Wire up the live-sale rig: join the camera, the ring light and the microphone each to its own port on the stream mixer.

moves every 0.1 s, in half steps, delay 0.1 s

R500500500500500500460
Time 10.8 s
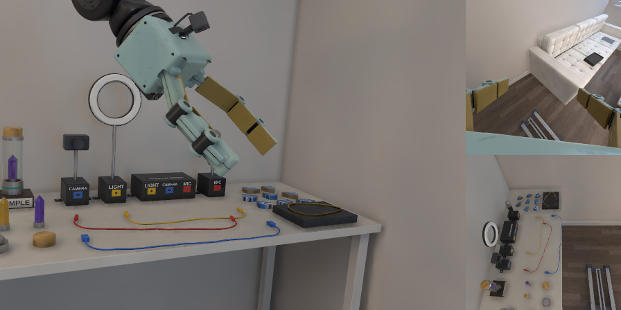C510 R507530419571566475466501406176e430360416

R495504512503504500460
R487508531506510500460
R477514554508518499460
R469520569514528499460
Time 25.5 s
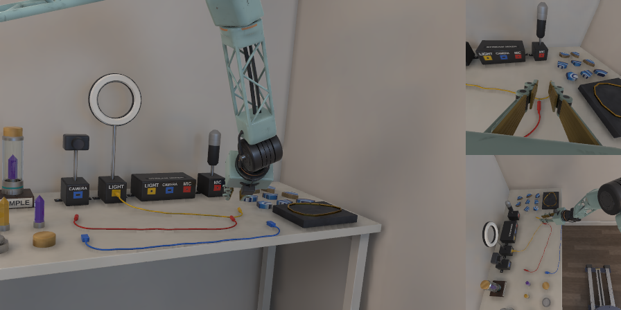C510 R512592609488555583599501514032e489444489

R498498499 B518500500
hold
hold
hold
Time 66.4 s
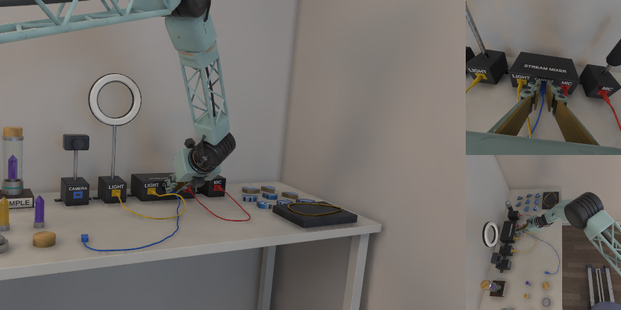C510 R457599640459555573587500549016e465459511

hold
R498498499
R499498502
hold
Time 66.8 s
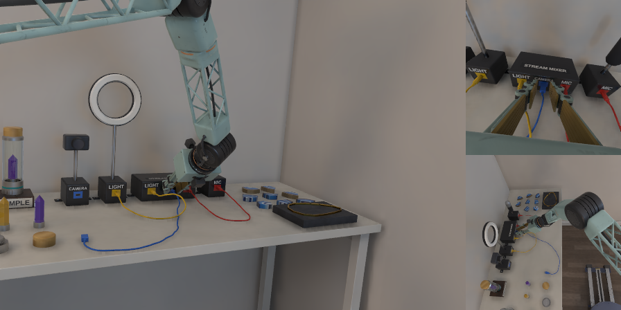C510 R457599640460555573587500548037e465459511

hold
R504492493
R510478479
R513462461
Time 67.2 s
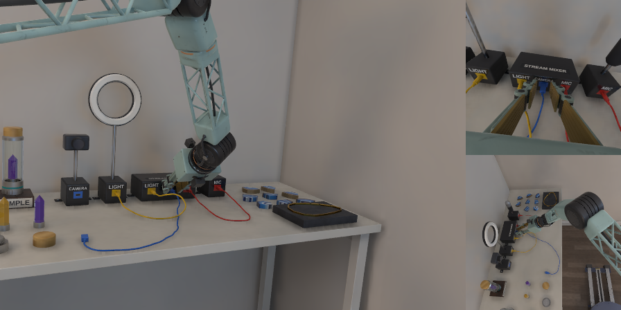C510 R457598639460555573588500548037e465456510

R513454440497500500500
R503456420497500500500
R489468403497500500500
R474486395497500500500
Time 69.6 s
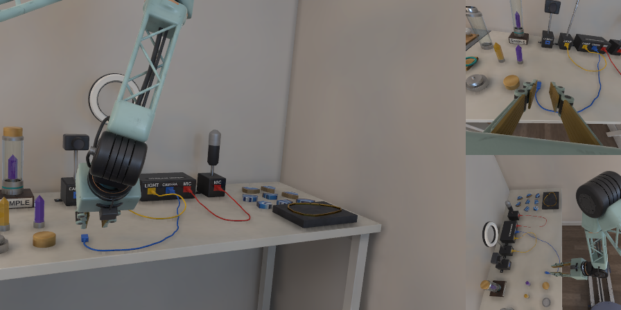C510 R422595524468559574592499540037e466435501

R494506489
R498502496
hold
R500500500
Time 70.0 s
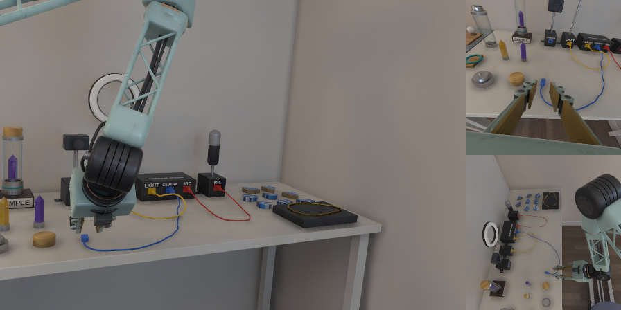C510 R421596522467559574591500540037e467437502

hold
hold
R494510513
R488520526500498500500
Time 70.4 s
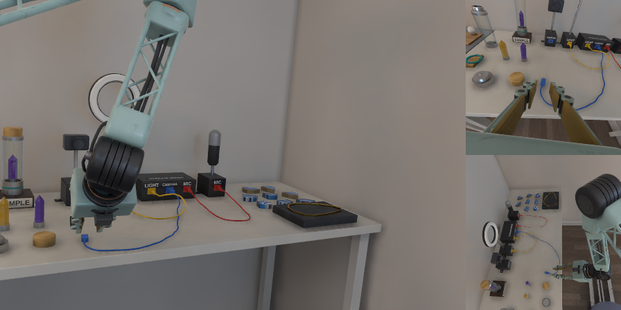C510 R421596523467559574591500541037e466437502

R483530538
R482532540498498499500
R482532540
R484528534
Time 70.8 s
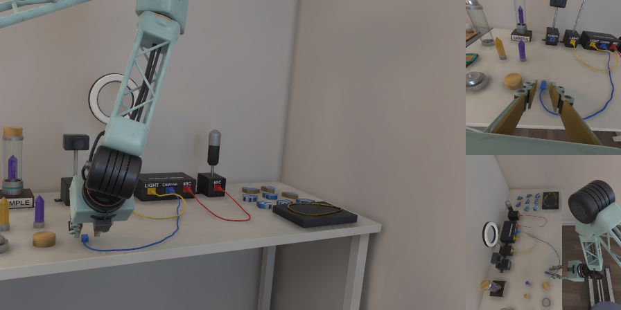C510 R417603531466560573590500543037e459441507

R490520521500500500500
R494514513
R498508506
R499504504
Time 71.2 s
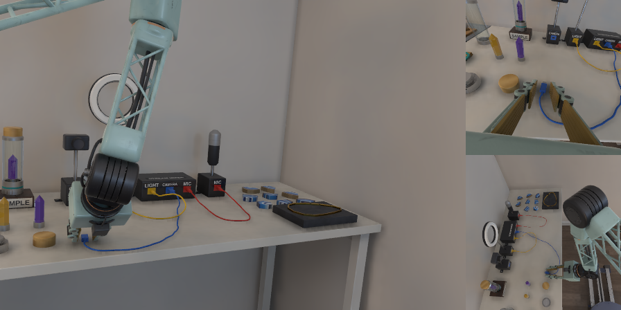C510 R415606534465559573590500543037e457444509

hold
hold
R499504502500500500490
R499504502500500500490
R499504502500500500490
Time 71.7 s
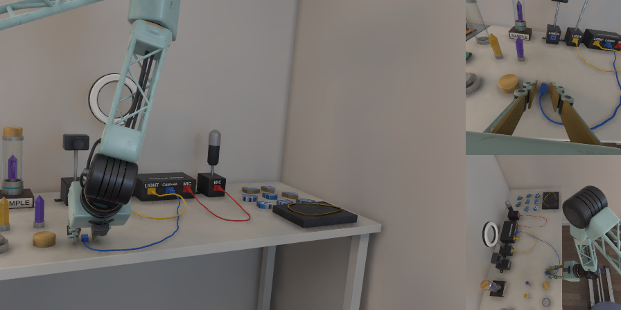C510 R415606534466559573590500543036e456444509

hold
R500504500500500500473
hold
hold
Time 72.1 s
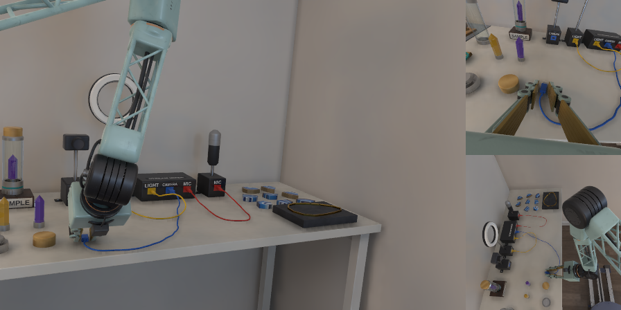C510 R415606534465559573590500543017e456444509

R502502501
hold
hold
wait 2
R498488511
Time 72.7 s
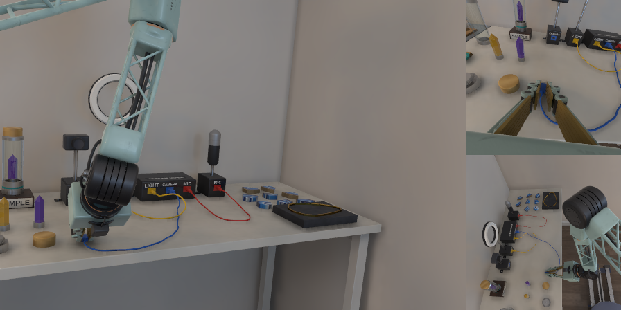C510 R415606534465559573590500543016e456444509

R493472526
R485460548
R479458567498500499500
R473470586498498499500
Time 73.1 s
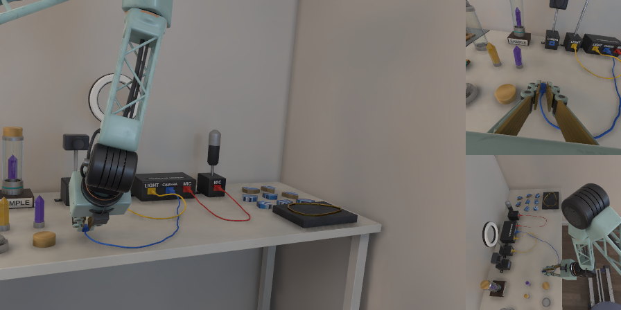C510 R412599543465559572590500543016e449434507

R471482597500496500500
R470492601500496500500
R469498600501496498500
R469500600501496498500
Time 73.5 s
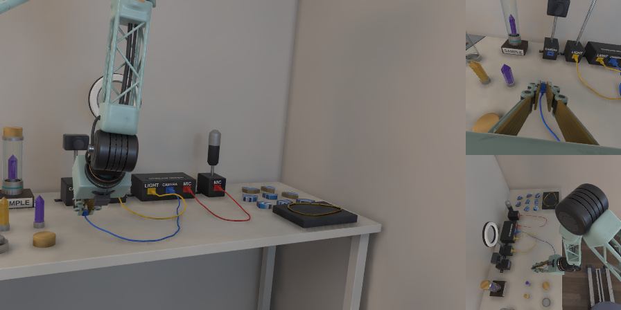C510 R406597564462560571588501547016e438428507

R467502602
R469502597
R467502593501500498500
R470504583
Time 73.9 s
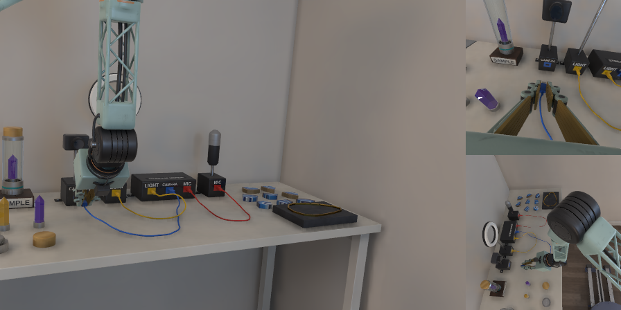C510 R399597585461560570587501548016e430430509

R474506567
R481506547
R485506529
R490504515
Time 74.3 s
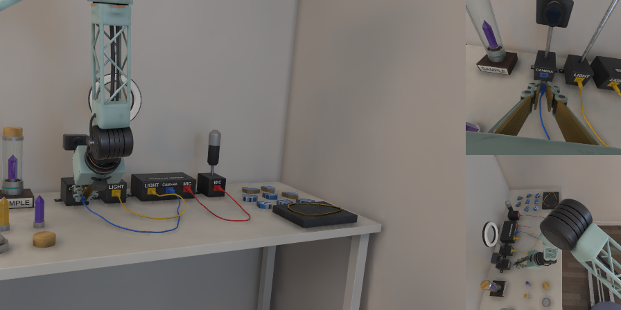C510 R394598596461560570588501548016e424432511

R496504507
hold
hold
hold
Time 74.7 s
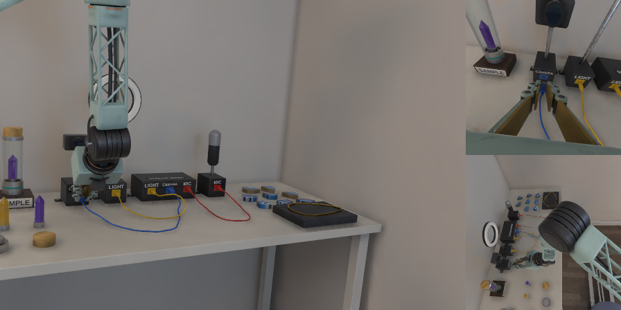C510 R394599597461560570588500548016e424433512

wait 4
R500500497
hold
hold
hold
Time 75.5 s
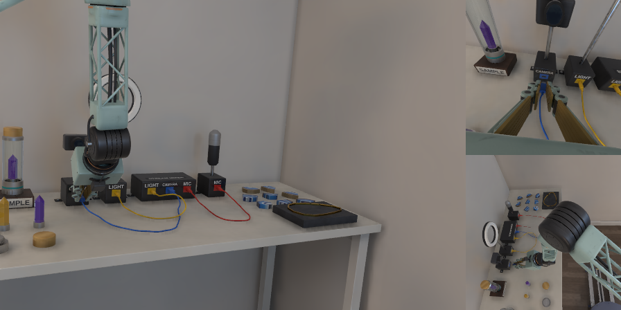C510 R394599597461560570588500548016e424433512

R495498509
R490498515
R487498521
R490498518
R493500515
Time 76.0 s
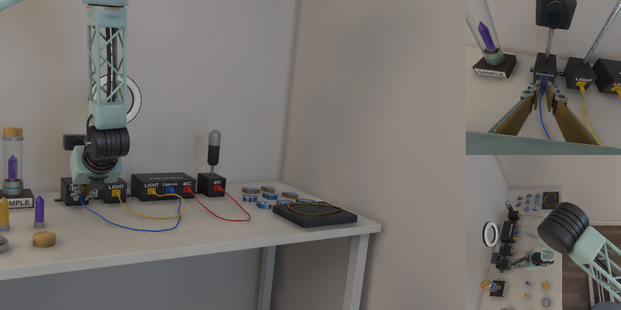C510 R392598600461560570588500548016e422433512

R492500512
R494500510
R494500510
R493500515
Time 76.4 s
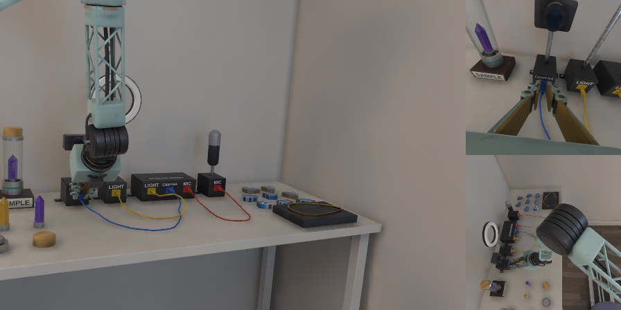C510 R391598601461560570588500548016e421433512

R491500519
R490500521
R489500525
R486502528
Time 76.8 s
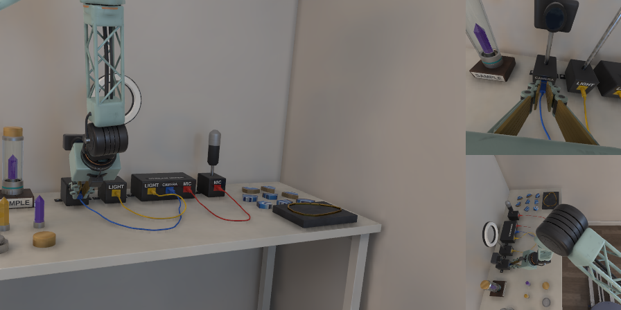C510 R390598602461561569588501548016e420433512

R485502529
hold
hold
R494500516
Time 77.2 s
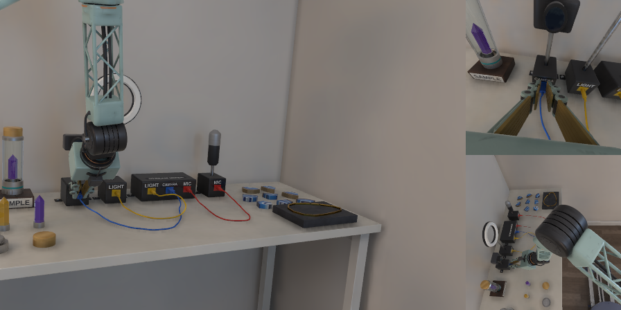C510 R390598603462562569588500548016e419433512

R498500509
R500500503
R501500498
hold
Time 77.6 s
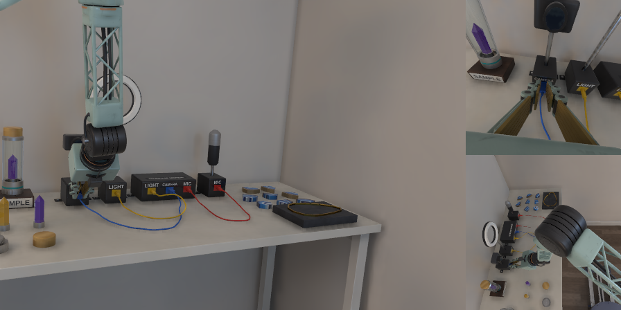C510 R390599603462560570588500548016e420434513

R500498497
hold
hold
R500500500
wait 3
R501500498500500500532
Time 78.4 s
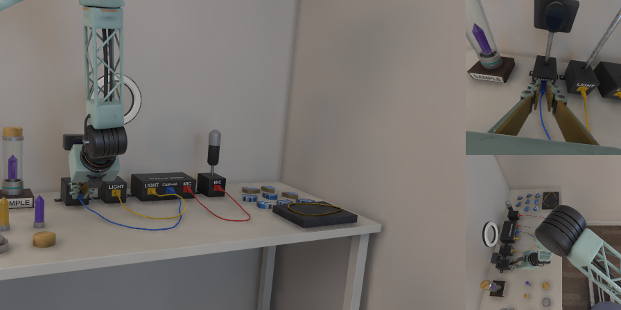C510 R390599603461560570588500548016e420434513

R500498500
hold
hold
hold
hold
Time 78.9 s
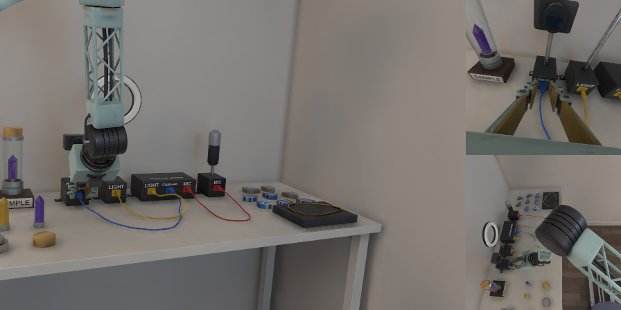C510 R390598603461560570588500548046e420434513

hold
hold
R502496494
R507484485
R516466472
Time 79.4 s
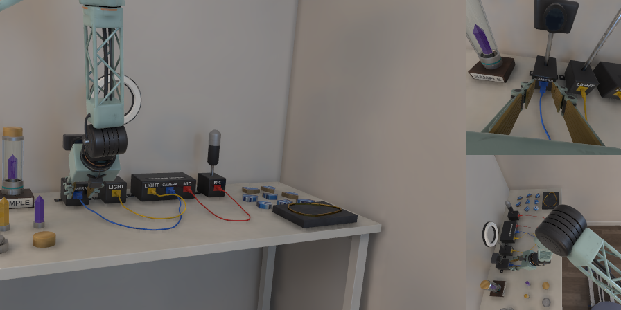C510 R391597602461560570588500548048e421433512

R523448459
R526434451
R529428446
R530428447
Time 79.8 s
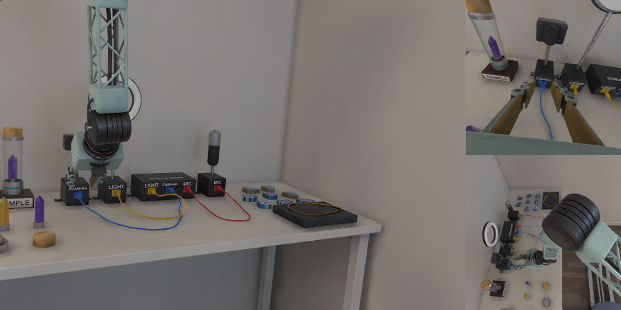C510 R396585592462560571588500548048e425420505

R528432453
R523444462
R518458470
R511472478
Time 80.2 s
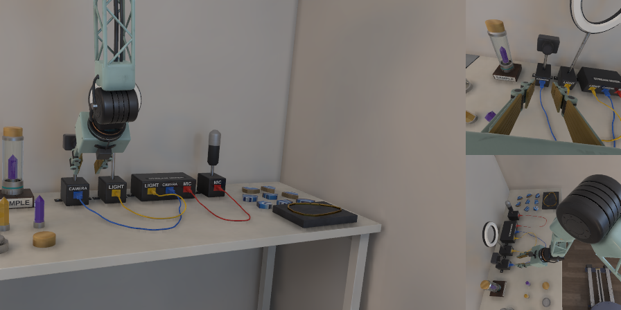C510 R401573583462560571588500548048e429407497

R505486491
hold
hold
hold
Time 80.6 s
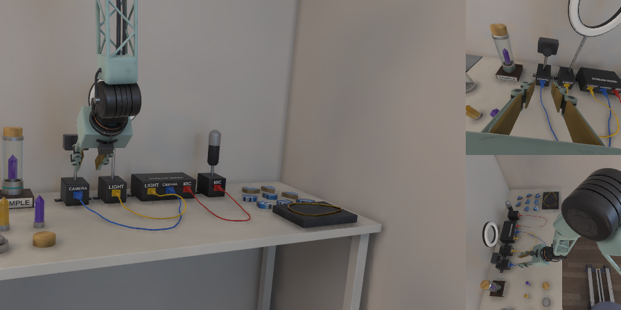C510 R402571582461560570588500548048e429406495

hold
hold
hold
hold
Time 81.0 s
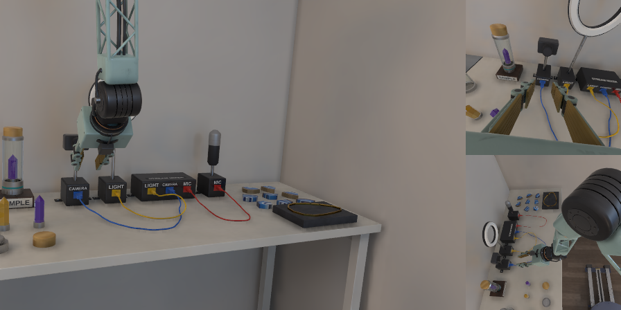C510 R402571582461560570588500548048e430406495

hold
hold
hold
hold
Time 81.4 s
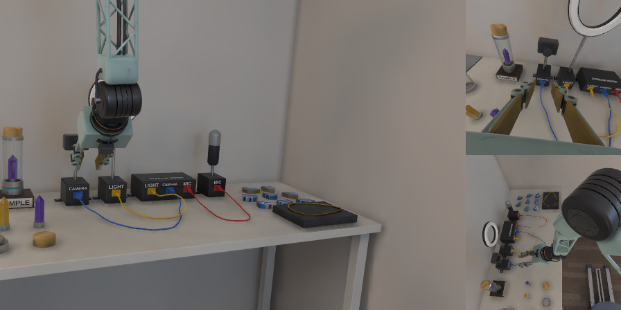C510 R402571582461560570588500548048e430406495

done
